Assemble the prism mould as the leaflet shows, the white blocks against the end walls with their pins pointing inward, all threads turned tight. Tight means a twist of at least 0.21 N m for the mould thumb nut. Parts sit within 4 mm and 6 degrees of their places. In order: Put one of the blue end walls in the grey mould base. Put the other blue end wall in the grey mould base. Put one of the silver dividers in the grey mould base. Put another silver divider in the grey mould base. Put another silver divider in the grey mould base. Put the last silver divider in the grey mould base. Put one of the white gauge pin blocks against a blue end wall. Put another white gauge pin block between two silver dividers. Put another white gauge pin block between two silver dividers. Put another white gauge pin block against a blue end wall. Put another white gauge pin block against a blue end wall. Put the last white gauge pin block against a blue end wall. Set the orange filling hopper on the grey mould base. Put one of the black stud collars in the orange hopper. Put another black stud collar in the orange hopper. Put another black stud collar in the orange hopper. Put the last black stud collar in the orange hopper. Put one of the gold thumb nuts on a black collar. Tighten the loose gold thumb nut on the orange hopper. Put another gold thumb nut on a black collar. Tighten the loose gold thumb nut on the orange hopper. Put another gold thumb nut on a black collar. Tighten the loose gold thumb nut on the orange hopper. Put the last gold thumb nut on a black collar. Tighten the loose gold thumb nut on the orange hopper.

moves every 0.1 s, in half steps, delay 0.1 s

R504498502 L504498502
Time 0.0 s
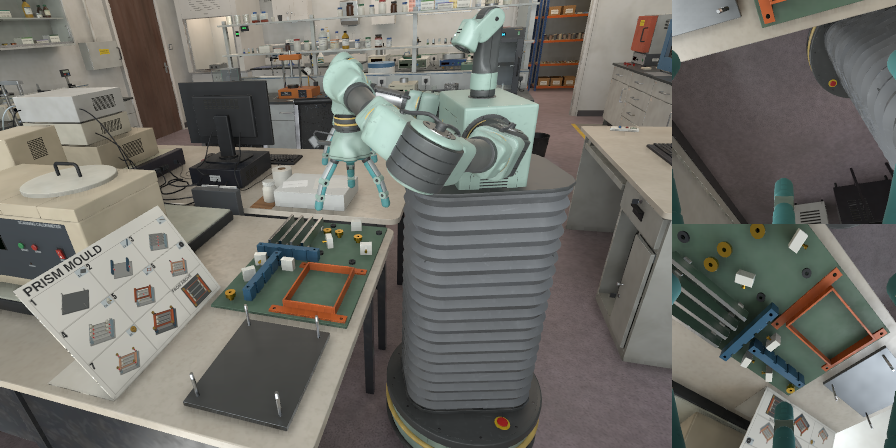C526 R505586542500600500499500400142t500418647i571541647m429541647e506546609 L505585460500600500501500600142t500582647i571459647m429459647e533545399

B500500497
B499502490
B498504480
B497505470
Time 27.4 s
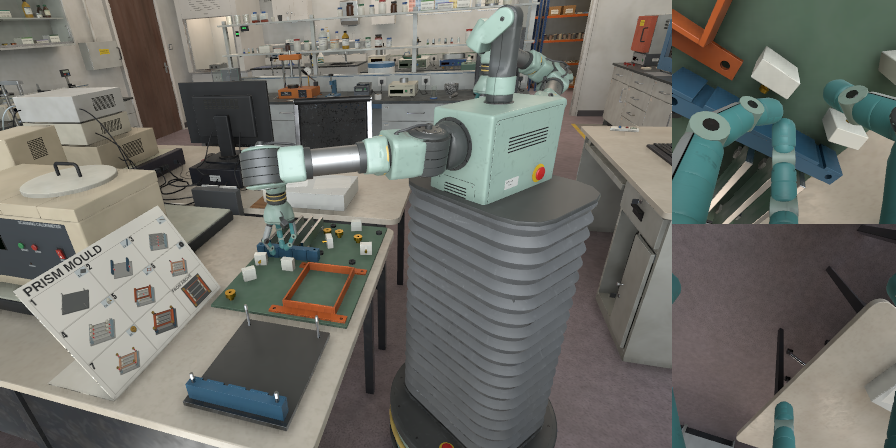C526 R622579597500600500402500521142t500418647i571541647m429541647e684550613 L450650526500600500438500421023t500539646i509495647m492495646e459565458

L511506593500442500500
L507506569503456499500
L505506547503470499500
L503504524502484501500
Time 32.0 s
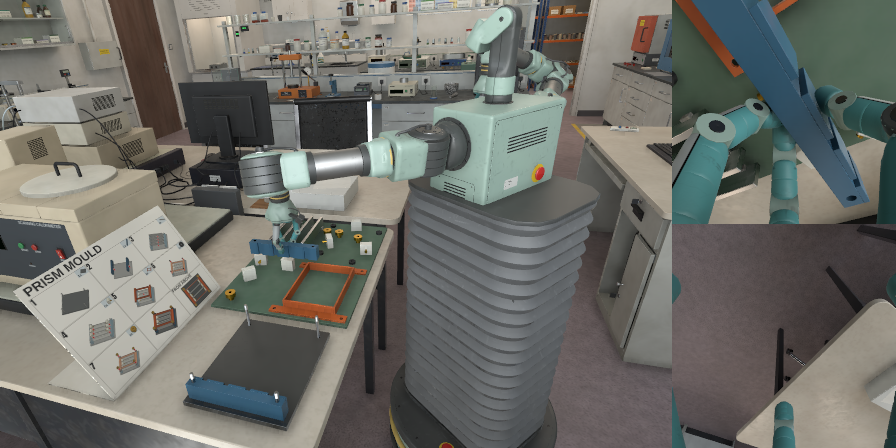C526 R622579597500600500402500521142t500418647i571541647m429541647e684550613 L454645513500600501472501404012t500532645i505498645m495498645e462566445

L514478354
L514480354497502501500
L514480354e592524383
L512480358e596524396
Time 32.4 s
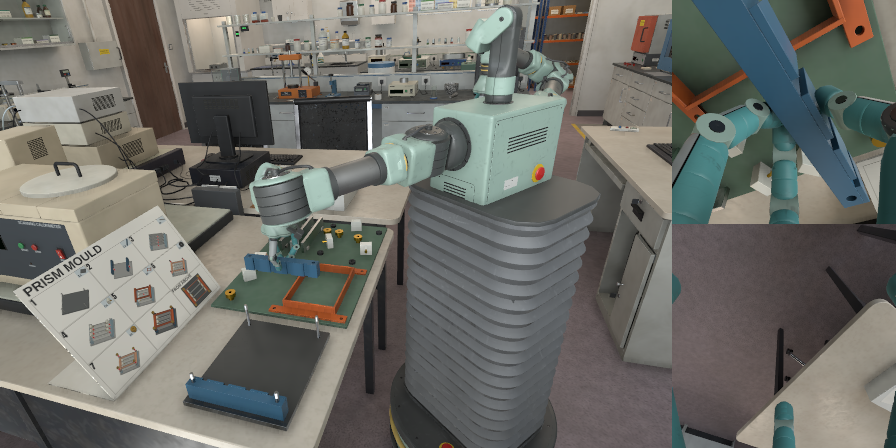C526 R622579597500600500402500521142t500418647i571541647m429541647e684550613 L456643488500600501472501404012t500532645i505498645m495498645e475569421

L511482369e593516411
L511482382
L510486402
L508488419
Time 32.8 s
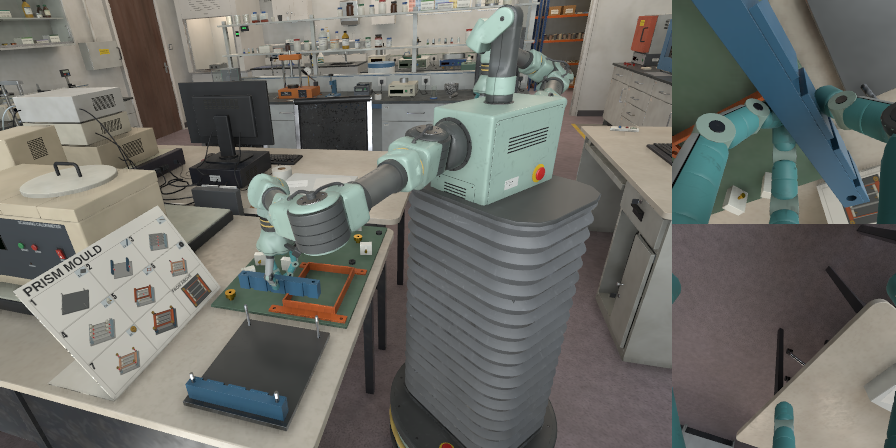C526 R622579597500600500402500521142t500418647i571541647m429541647e684550613 L457642464500600501471501404012t500532645i505498645m495498645e492573403

L506490440
L506492458
L505492478
hold
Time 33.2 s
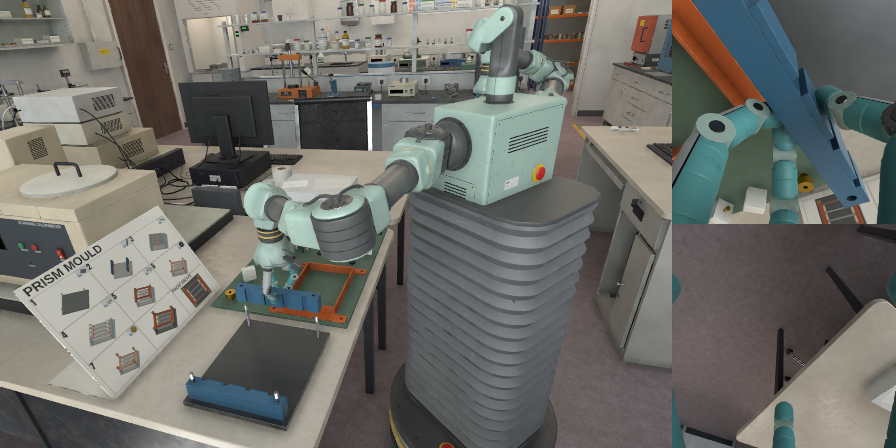C526 R622579597500600500402500521142t500418647i571541647m429541647e684550613 L458642452500600501471501404012t500532645i505498645m495498645e501572397

hold
L504488500497500501500
hold
L504490500
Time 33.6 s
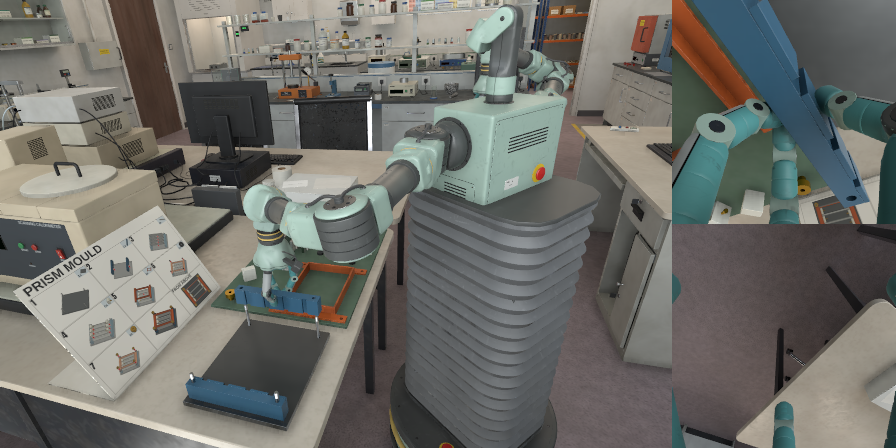C526 R622579597500600500402500521142t500418647i571541647m429541647e684550613 L458642451500600501471501404012t500532645i505498645m495498645e502572396

L504496500499500502500
L504502500501500503500
L504506500
L504504500502500501500
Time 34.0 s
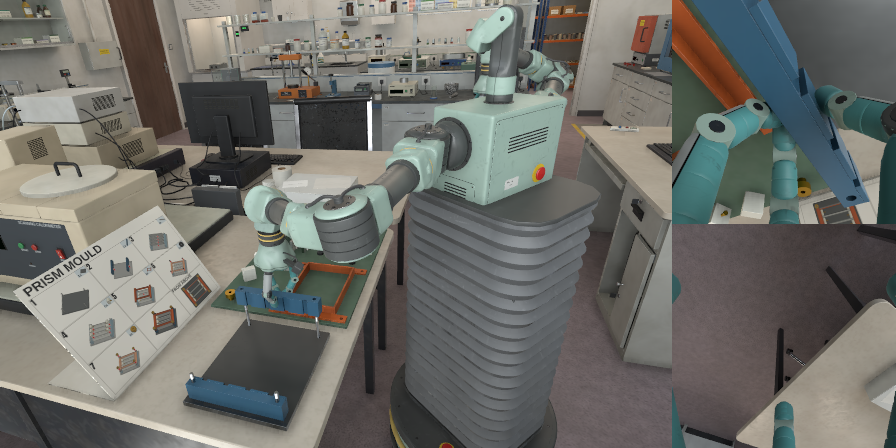C526 R622579597500600500402500521142t500418647i571541647m429541647e684550613 L458643451500600501471501404012t500532645i505498645m495498645e502572396

L503502499
L503500499
L503496499
hold
